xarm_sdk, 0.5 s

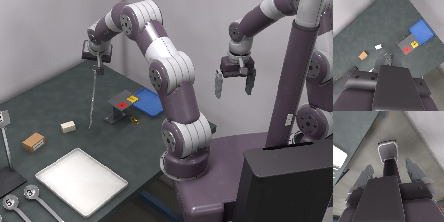R 346 -50 1195, 0 0 -100, 0 -100 0, 94. L 597 371 1185, 53 7 -84, -17 -97 -18, 23. Camera -795 469 2065, 76 -20 -61, -22 -97 4
right.set_servo_cartesian([346.3, -50.3, 1194.8, 179.9, 0.2, 0.0])
right.set_gripper_position(850)
left.set_servo_cartesian([597.3, 371.1, 1184.6, -167.6, -30.3, -16.1])
left.set_gripper_position(208)

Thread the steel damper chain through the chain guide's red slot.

right.set_servo_cartesian([346.5, -50.2, 1194.7, 180.0, 0.0, 0.0])
left.set_servo_cartesian([605.2, 353.2, 1247.9, -165.5, -34.9, -15.5])
left.set_gripper_position(0)
